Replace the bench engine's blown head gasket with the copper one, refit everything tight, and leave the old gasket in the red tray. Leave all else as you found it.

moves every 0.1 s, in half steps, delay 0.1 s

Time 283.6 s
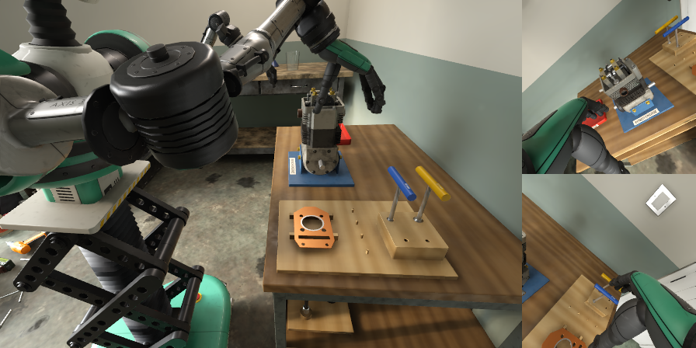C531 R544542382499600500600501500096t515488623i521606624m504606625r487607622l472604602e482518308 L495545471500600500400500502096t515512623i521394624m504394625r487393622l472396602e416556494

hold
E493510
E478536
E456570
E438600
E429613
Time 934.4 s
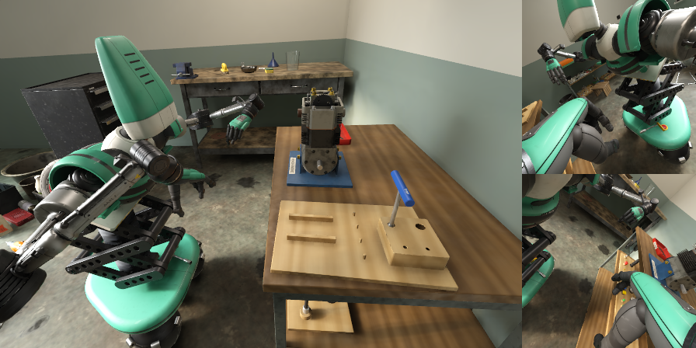C531 R445605388500600500527500596090t512501620i522617619m504594629r485630611l467615594e383592316 L460614512465593490546526585006t515468624i515438625m506456574r490460566l479461560e419603565

R498502500500500500500
hold
hold
L500502500
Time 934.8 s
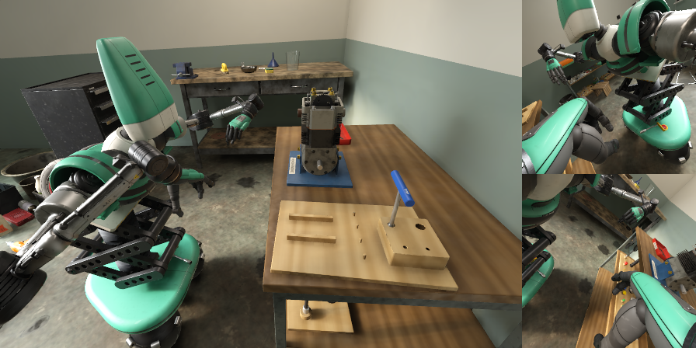C531 R445605388501600500527499596090t512501620i522617619m504594629r485630611l467615594e383593316 L459614512465593490546526585006t515468624i515438625m506456574r490460566l479461560e419604565

hold
Lt500502501i500496501m500500502
Lt500512502i500485502m499499513
Lt500527502i502473502m498486535
Lt500536499i504468499m498456546
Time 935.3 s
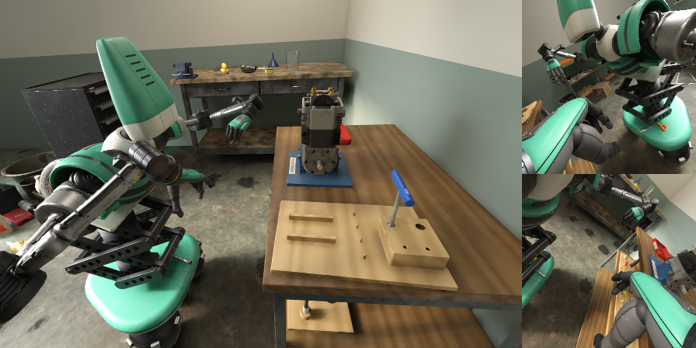C531 R445605388501600500527500596090t512501620i522617619m504594629r485630611l467615594e383593316 L459614512465593490546526585028t515481627i516423628m505455592r490460566l479461560e419604565

Lt500531497i507472497m499445534
Li507483497m502458513
Lm502476501
hold
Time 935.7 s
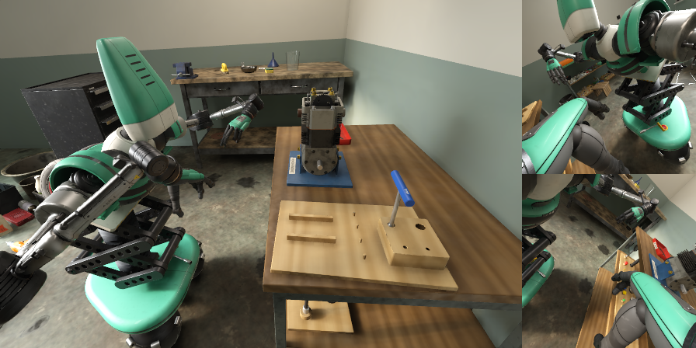C531 R445605388501600500527500596090t512501620i522617619m504594629r485630611l467615594e383593316 L459614512465593490546526585096t515511623i524395624m506398625r490460566l479461560e419604565

hold
R498524502504498500500 L491520489t500493501i500503501m500504500
R494550505510496499500 L484542475t500488501i500509501m500510500
R489578507516494496500 L474566462504500500500t500485501i500512500m500512500
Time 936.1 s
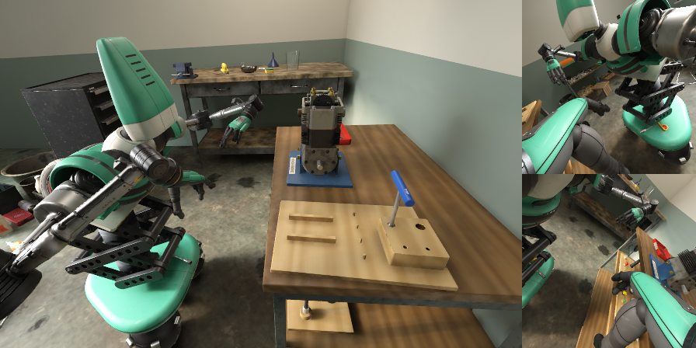C531 R444610388501600503525497597090t512501620i522617619m504594629r485630611l467615594e377587316 L458618510465593490546526585090t515505624i524400626m506399625r490460566l479461560e417604565

R487592507522492496500 L468580455t500487500i500510499m501512500
R487606507524492496500 L465590447504502500500t500488500i500509499m501512500
R489610507526492496500 L465594445504502500500t500487500i500511500m500512500
R487612507524492496500 L465594445504500500500t500493500i500513500m500512500
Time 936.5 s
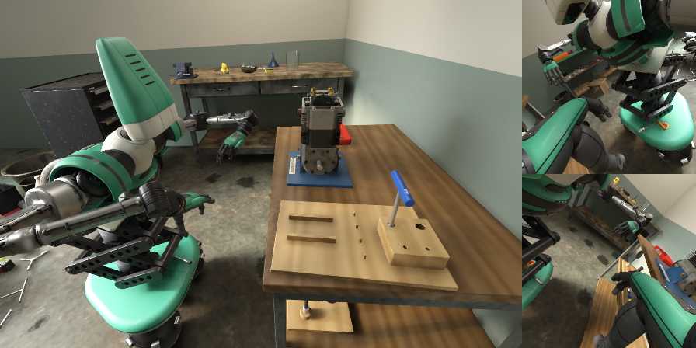C531 R442627390502599516521484596090t512501620i522617619m504594629r485630611l467615594e367577318 L452633501465593493547524585063t515490624i524412625m507413625r490460566l479461560e414605566

R487612507524492494500 L463594447504500500500t500496500i500506500m500505500
R487610509524492494500 L463592445504500500500t500497500i500505500m500505500e499526494
R487610509526492496500 L465592445504500500500t501491499i499504500m500504499r500500499l500500499e505530489
R487610509524492496500 L465592445504500500500t501500500i500502500m500502500r499500500l499500500
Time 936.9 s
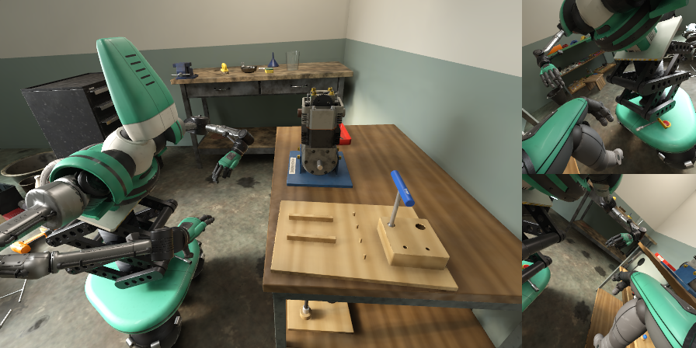C531 R440652393504593535515465592090t512501620i522617619m504594629r485630611l467615594e370583317 L444654489464593497547521586043t515482624i524424625m506423625r490460566l479461559e414612565

R487610509524492496500 L465592447504500500500t500494499i500504499m500504499l500500499
R485604511522492496500 L463594447504500500500t499503500i500499500m500500501r500500501l500500501
R483596512522494496500 L463594447504500500500l501500500
R481584514520496496500 L463594445504500500500
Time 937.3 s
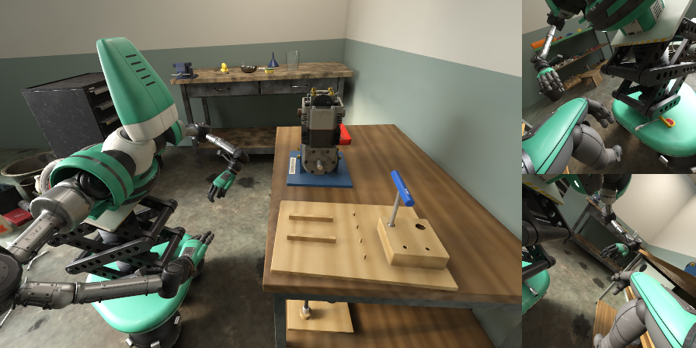C531 R437673396504586550509450586090t512501620i522617619m504594629r485630611l467615594e377596316 L437673479464593500547518586042t515481624i523424625m506424626r490460566l479461560e415622560

R479576516518498496500 L463592445504500500500
R480570518516500496500 L463592445504500500500
R478568520518500498500 L463592447
R478568520518500498500 L461590450504500500500e500546462
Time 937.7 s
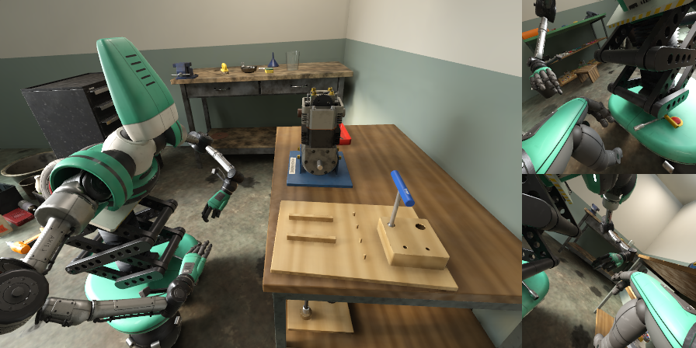C531 R434685399506580559508441580090t512501620i522617619m504594629r485630611l467615594e379605317 L430689469464593502547516587044t515483624i523424625m506424626r490460566l479461559e415631555

R478570520518500498500e500572522 L462584455
R480570518516500498500e493576527 L460574464502502498500
R478570518516500498500e489580533 L457564474
R480568520516500498500e488578539 L458552482502500498500
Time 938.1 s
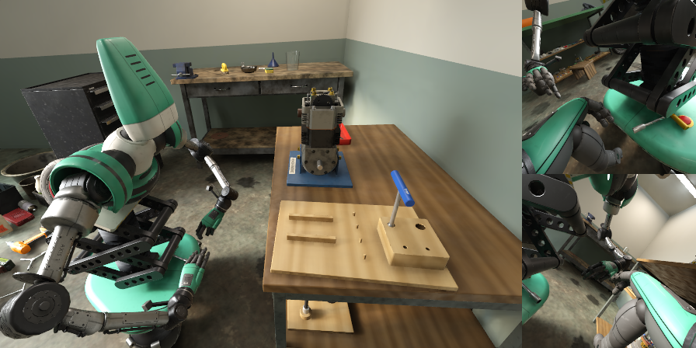C531 R429701404507571570507430571090t512501620i522617619m504594629r485630611l467615594e379623323 L421707460464593504548515587044t515483624i523424625m506424626r490460566l479461559e414641546

R478568520516500498500e482582548 L459546490
R478570520518500498500e479584556 L461542492500500500500
R480568518516500498500e482580564 L459540494
R482562518514500499500e488568561 L461538494
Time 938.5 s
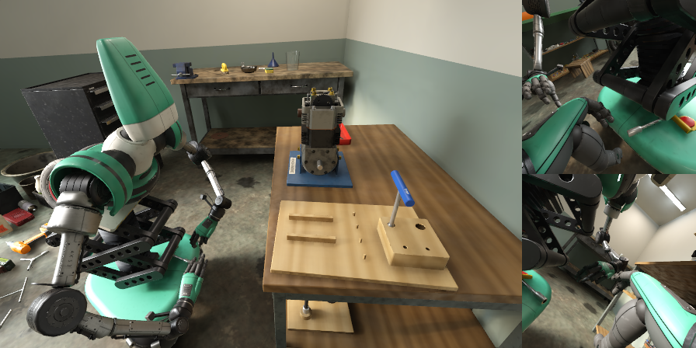C531 R425714408508562578506421561090t512501620i522617619m504594629r485630611l467615594e376640334 L413716458464593505548514587044t515483624i523424625m506424626r490460566l479461559e411644544

R485548513510500499500e493552555 L459538494
R491530509506500499500e497532532 L459540494
L459538494
L461536496
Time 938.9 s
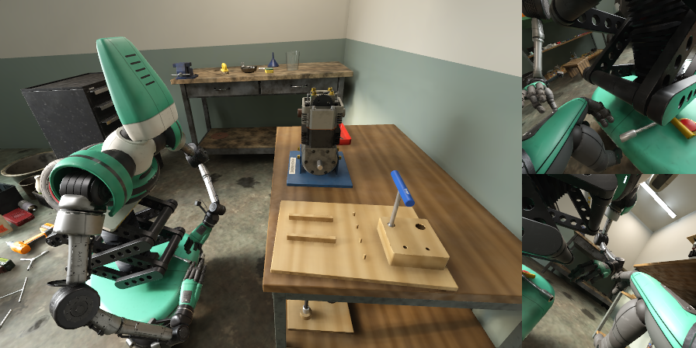C531 R423721410508557581506418557090t512501620i522617619m504594629r485630611l467615594e375647341 L405724457464593505548514587044t515483624i523424625m506424626r490460566l479461559e407647543

R500498500 L467530495
L480518498
hold
L500500500
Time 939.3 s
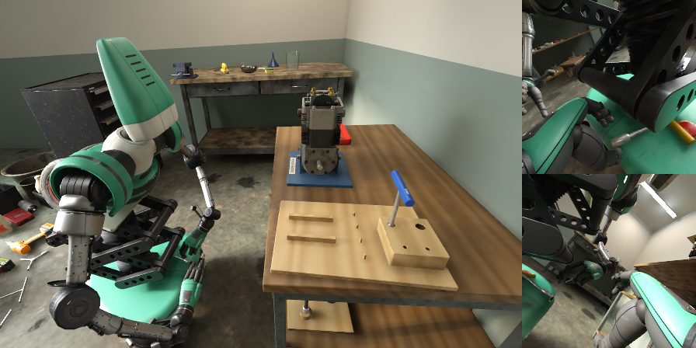C531 R423721410508558581506418557090t512501620i522617619m504594629r485630611l467615594e375647341 L401728456464593505547514587044t515483624i523424625m506424626r490460566l479461559e405648542

hold
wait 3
L492516497497500488500t500497500i500503500m500503499
L483532494496500478500t501492500m500505499r500500499
L479540494494502475500t500498500i500501500m500502499r500499500
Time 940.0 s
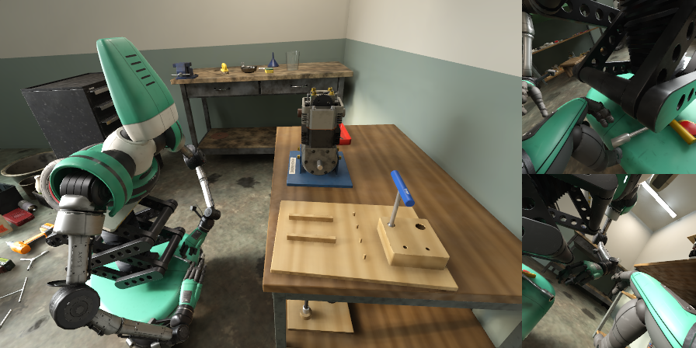C531 R423721410508558581506418557090t512501620i522617619m504594629r485630611l467615594e375647341 L400730455468595504548513587041t515481624i523425625m506426625r490460566l479461559e404649542

L483538494494502478500t500494499i500503499m500503499
L488534497496500484500t500502500i500501500m500499500
L492528499m500499501
L496524500
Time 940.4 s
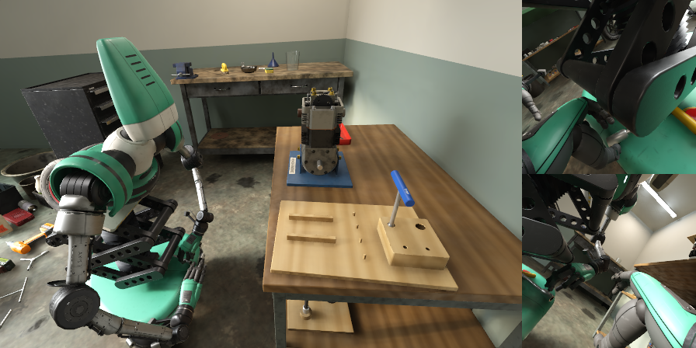C531 R423721410508558581506418558090t512501620i522617619m504594629r485630611l467615594e375647341 L397737454480598501550509586034t515477624i523428625m506428624r490459566l479461559e401650542

L496520500r500501500
L496512500
hold
L500500500
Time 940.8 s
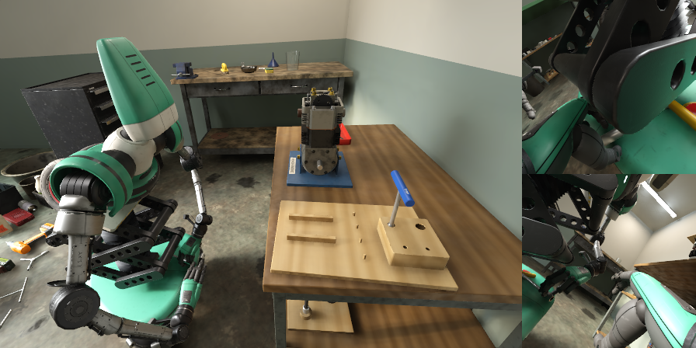C531 R423721410508558581506418558090t512501620i522617619m504594629r485630611l467615594e375647341 L397741454481598501550509586037t515479624i523427625m506427625r490460566l479461559e400651540

hold
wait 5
L500502500504500496500t500496500i500504500m500505500
L498502500505500493500
L498502500505500493500t500496500i500504500m500505500
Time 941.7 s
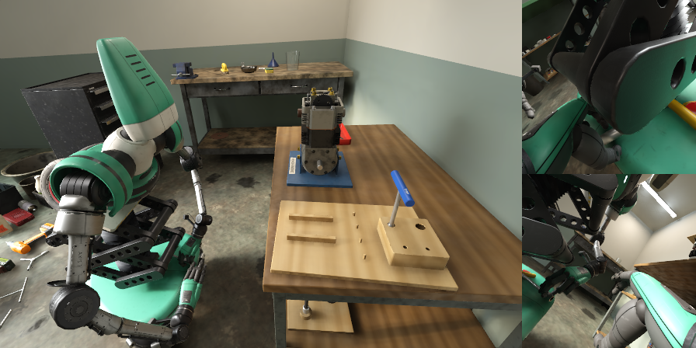C531 R423721410508558581506418557090t512501620i522617619m504594629r485630611l467615594e375647341 L397741454483599503550506587031t515477624i523430625m506430625r490460566l479461559e400651540

Lt500497500i500504500m500505500
Lt500497500i500504500m500505500
Lt500497500i500504500m500506500
Lt500497500i500504500m500500499
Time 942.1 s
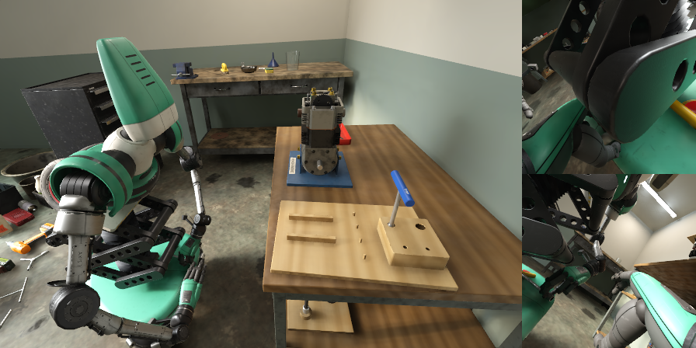C531 R423721410508558581506418557090t512501620i522617619m504594629r485630611l467615594e375647341 L397742454485599504550504587023t515473624i523435625m506436626r490460566l479461559e400651540

Lt500497500i500504500
Lt500497500i500504500m500498500
Lt499496500i500505500
Li500499500
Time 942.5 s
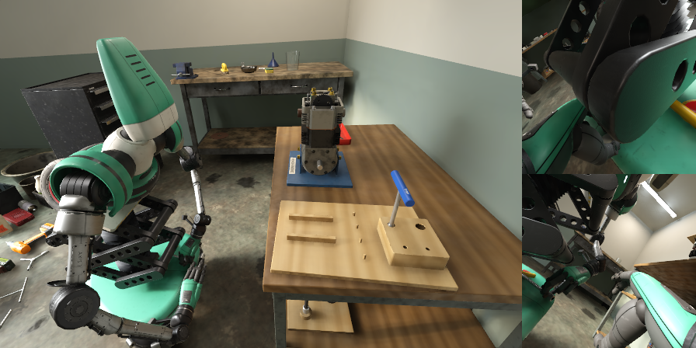C531 R423721410508558581506418557090t512501620i522617619m504594629r485630611l467615594e375647341 L397742454485599504550504587018t516470624i523439625m506435625r490460566l479461559e400651540

L500498500t500499500i500501500m500501500
L500496500t502481493i498511496m499510496r500499498l500500499
L500492498t504465484i497520492m499518492r500500497l500500497
L502488498t506459477i496524489m499520490r500500497
L506486495m499517491r500500497l501500497
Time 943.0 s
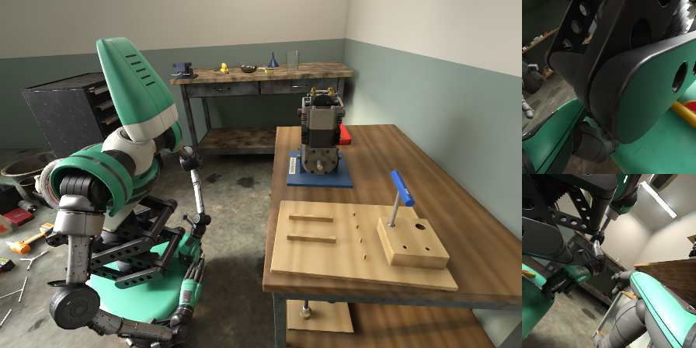C531 R423721410508558581506418557090t512501620i522617619m504594629r485630611l467615594e375647341 L397741454485599504550504587010t516465623i523440625m506440624r490460564l479461558e400651540

L510484495t505460477i495525488m498519490r500500497
L510486495r500500497l501499498
L508490497r500500497l500500498
Ll500500498
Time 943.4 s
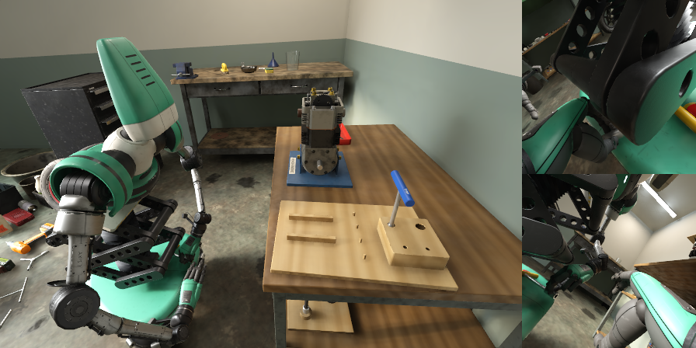C531 R423721410508558581506418557090t512501620i522617619m504594629r485630611l467615594e375647341 L398738454485599504550504587008t515464623i524442625m509440624r491460560l479460554e401650541

Lt507460476i495523489m495520489r500499497l500500498
hold
hold
L506500495i495522489r499499499l500499499
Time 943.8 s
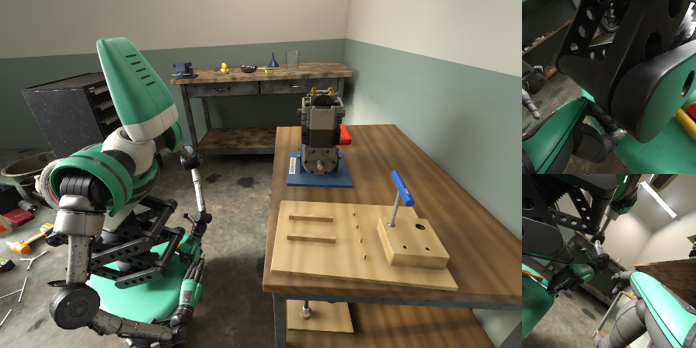C531 R423721410508558581506418557090t512501620i522617619m504594629r485630611l467615594e375647341 L399738454485599504550504587008t514464623i525443625m509440624r491459557l479460552e401650541

L515502489
L523502484
L525502484t510460476m496521488r500498499l500499499
L523504486t506470481i497519491m497514493
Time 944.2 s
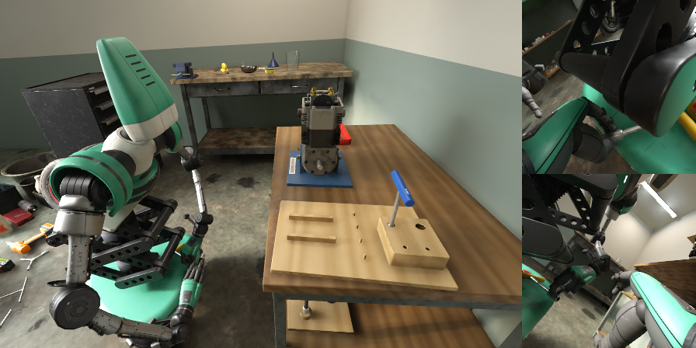C531 R423721410508558581506418557090t512501620i522617619m504594629r485630611l467615594e375647341 L402738451484599504550504587000t515452619i521448623m507447621r490458557l479459551e403652538

L523506486t506471482
L521506488t500510506i501497502m501495505r500503510l501502509
L521508488t500507506i500500502m500497505
L513506493i500497501m500500503
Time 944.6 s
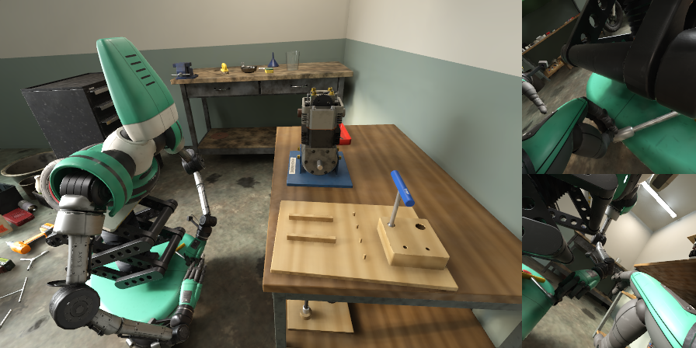C531 R423721410508558581506418558090t512501620i522617619m504594629r485630611l467615594e375647341 L406739449484599504550504587000t515452620i524448624m506447622r490458558l479460553e404653536

Lt498503503m500504501l500500502
L502508500t498499499i499506498m500503498
Lr500499499l500500499
Lr500499498l500500498
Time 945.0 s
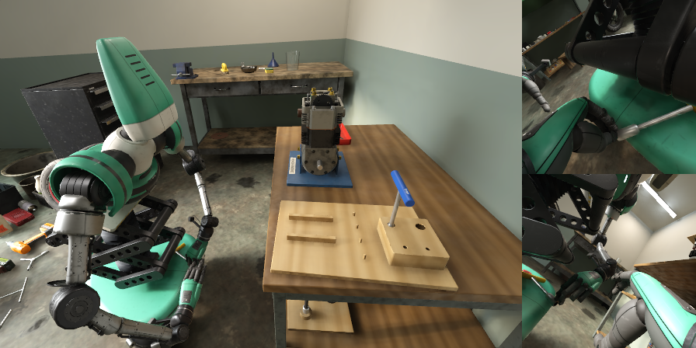C531 R423721410508558581506418557090t512501620i522617619m504594629r485630611l467615594e375647341 L407739448484599504550504587000t518454623i524445626m506448625r490460566l479461560e405653534

hold
hold
L500500500500500500500r500500499
hold
Lt499497499
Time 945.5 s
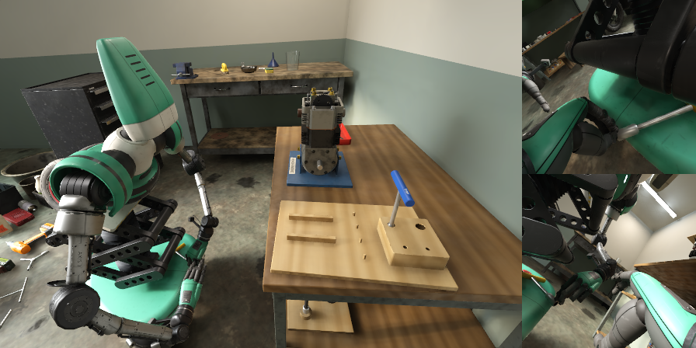C531 R423721410508558581506418557090t512501620i522617619m504594629r485630611l467615594e375647341 L407739448484599504550504587000t517455623i524447626m506448624r490459564l479461558e405653534

Ll500500499
hold
hold
Le524490504
L500500500e551480505
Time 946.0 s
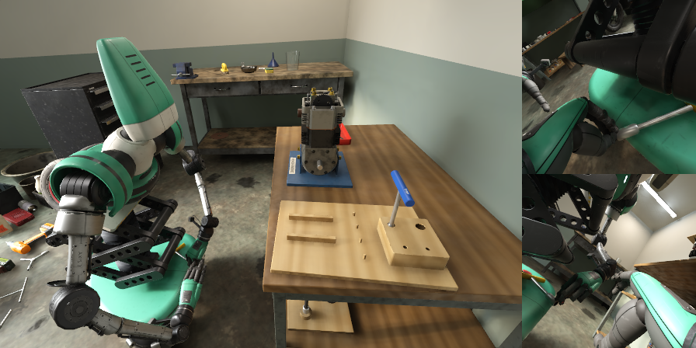C531 R423721410508558581506418558090t512501620i522617619m504594629r485630611l467615594e375647341 L407739448484599504550505587000t516456623i524447626m506448624r490459563l478461557e405653534

L502500500e567472504
Le568472499
L502498500e568470495
Le565468490
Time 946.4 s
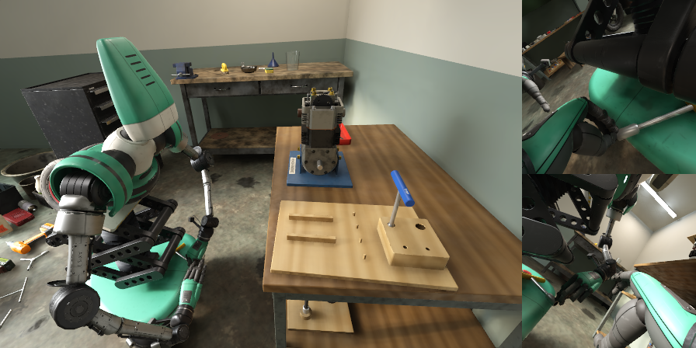C531 R423721410508558581506418557090t512501620i522617619m504594629r485630611l467615594e375647341 L407739448484599504550504587000t516456623i524447625m506448624r490459563l478461557e420647535

Le565466484
L500500498498500500500t500496499e564466478
L502500498t500495498i498505498m500502499r500500499e562466474
Lm500501499e559464468
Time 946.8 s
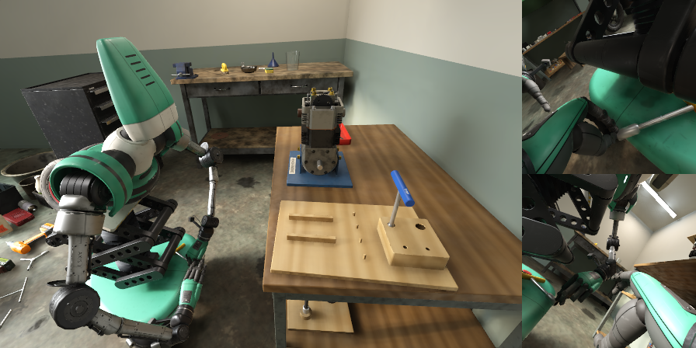C531 R423721410508558581506418557090t512501620i522617619m504594629r485630611l467615594e375647341 L407739448484599504550505587000t516456623i524447625m506448624r490459563l478461557e430642532

Lt500496499i499504499m500501500e559464462
L500498500t500495499m500501500e556464458
L500498498t500494498i499505498m500502499e550466455
Lt500492497i498507498m500503499e544466454
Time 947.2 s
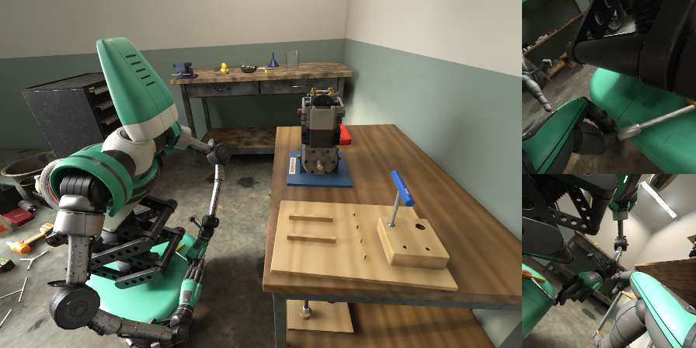C531 R423721410508558581506418557090t512501620i522617619m504594629r485630611l467615594e375647341 L407739448484599504550505587000t516455623i524447626m506448624r490459562l478461557e441635525

Lt500491496i498507497m500504498l501499499e536470454
L500500500t500490496i498508497e530474459
Lt500494498i499506498m499502499r500500498l501500498e523480466
L500496500t500499499i499501499m500498500l500500499
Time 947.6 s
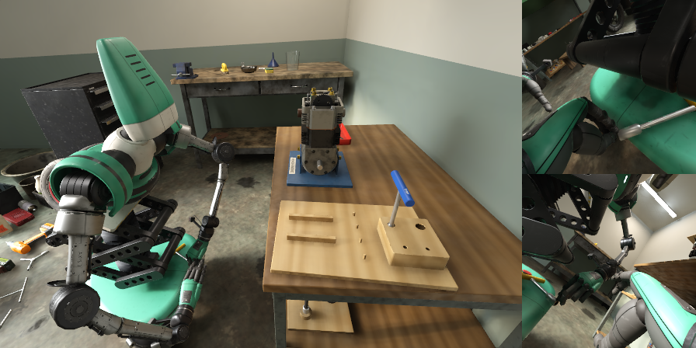C531 R423721410508558581506418557090t512501620i522617619m504594629r485630611l467615594e375647341 L407739448484599504550505587000t516455623i524448626m506449624r490459562l479460556e450628514

L498490500t499512501i500491501m500488502r500500502l500500502
L496486502500502498500t499521501i500483500m500481501r500500502l500500503
L490484505498506496500t499520502i500483500m500484501r500500502l500500503
L485488511497510494500m500491500r500500502e509484493
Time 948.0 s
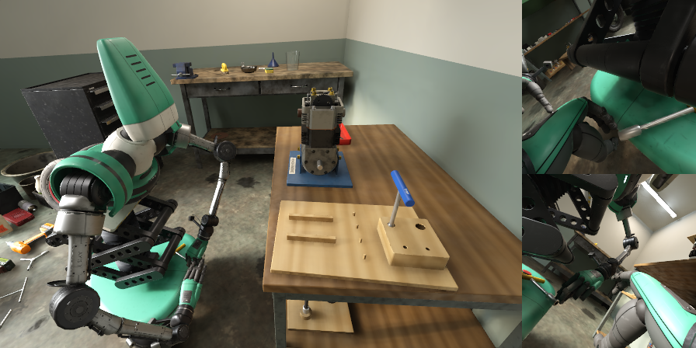C531 R423721410508558581506418557090t512501620i522617619m504594629r485630611l467615594e375647341 L407737448485599504551504586025t515473624i524433626m506432625r490459563l479460558e452625512

L477494516497514492500t500505500l500500501e504492500
L474498519497516490500r500500502e497502508
L474500519497514490500l500501501e492510519
L481502512497510494500
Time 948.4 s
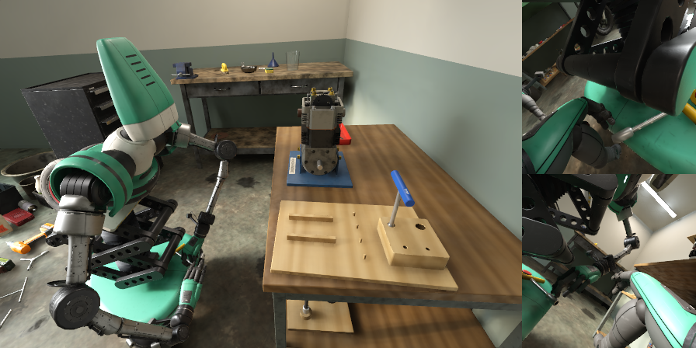C531 R423721410508558581506418557090t512501620i522617619m504594629r485630611l467615594e375647341 L402736452492600503560503580033t515477624i524429626m506429625r490460565l479461559e452625514

L492504505
L498506500
L500510500
L500514500
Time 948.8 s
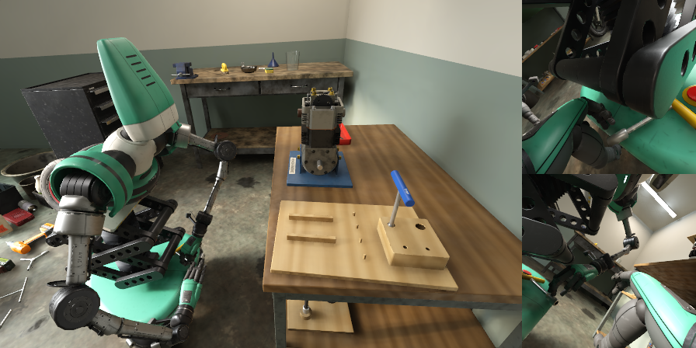C531 R423721410508558581506418558090t512501620i522617619m504594629r485630611l467615594e375647341 L401738452493600502561503579034t515477624i524429626m506429625r490460566l478461560e452625512

L500516500e490514503
L498516500e488514505
L500514502e492512503
L500512500e498508496
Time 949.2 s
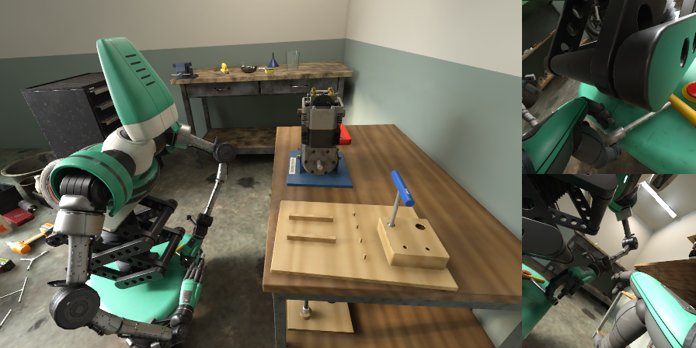C531 R423721410508558581506418558090t512501620i522617619m504594629r485630611l467615594e375647341 L401740452492600503561503579034t515477624i524429626m506429625r490460566l478461560e451627513

L502510500
L502506500
Le493506509
hold
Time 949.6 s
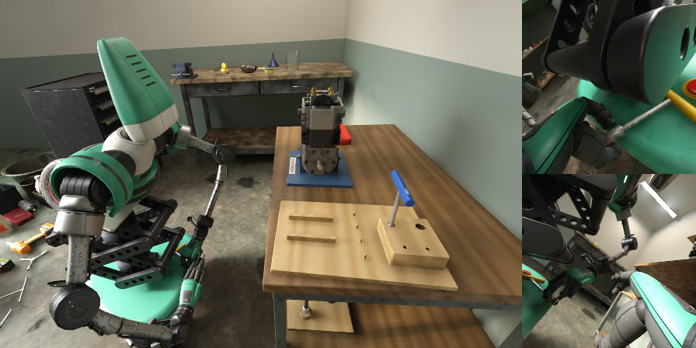C531 R423721410508558581506418558090t512501620i522617619m504594629r485630611l467615594e375647341 L401742452492600503561503579034t515477624i524429626m506429625r490460566l478461560e450629512

L500500500
hold
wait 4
Lt500498500i500504500m500502500
L498500500t500496499i500503499
